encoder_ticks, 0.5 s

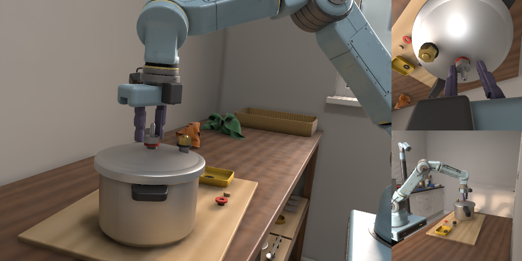R joints -14 36 33 79 -44 83 -140, 538 309 192, 1 1 -100, 28 96 1, 34. Torso joints 488. Camera 220 852 335, 40 -89 -21, -90 -42 8
1894,2459,2420,2947,1550,2991,457,34,488

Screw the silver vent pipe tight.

1893,2461,2419,2944,1549,2993,456,1,488
